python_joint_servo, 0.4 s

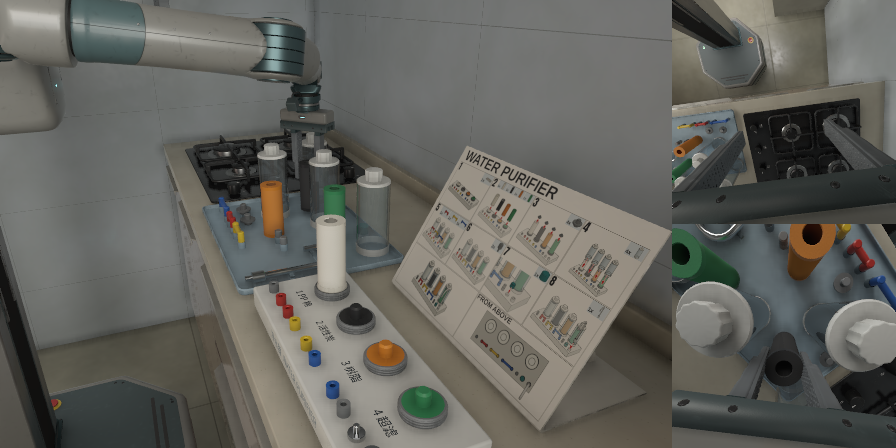R joints 82 8 -100 74 -95 78 -152, 654 29 107, 0 0 -100, -64 77 -1, 47. L joints 124 77 -90 127 -63 111 -125, 382 416 451, 0 0 -100, 0 100 0, 128. Torso joints 789. Base. Camera 239 -1180 532, 34 85 -40, 93 -38 -1
right.servo_j([1.437, 0.132, -1.739, 1.296, -1.658, 1.357, -2.655])
right.gripper.move(0.047)
left.servo_j([2.166, 1.344, -1.569, 2.215, -1.094, 1.941, -2.177])
left.gripper.move(0.128)
torso.move(0.789)
base.move(0.000, 0.000, 0.000)

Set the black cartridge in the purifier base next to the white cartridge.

right.servo_j([1.575, 0.191, -1.668, 1.404, -1.557, 1.477, -2.628])
right.gripper.move(0.042)
left.servo_j([2.166, 1.344, -1.569, 2.216, -1.094, 1.941, -2.177])
